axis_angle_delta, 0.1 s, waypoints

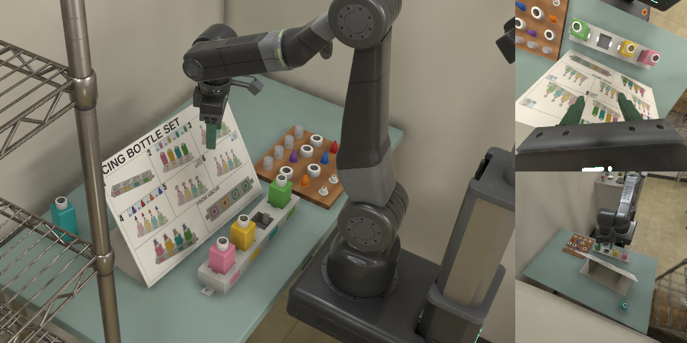R 460 -27 270, 0 0 -100, -40 92 0, 62. Base. Camera -210 1024 1242, 35 -67 -65, -86 -51 6

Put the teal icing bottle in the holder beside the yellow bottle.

position: 5.5 4.4 3.0; rotation: 0.00 0.01 1.00 9.1
base: 0.0 0.0 0.0
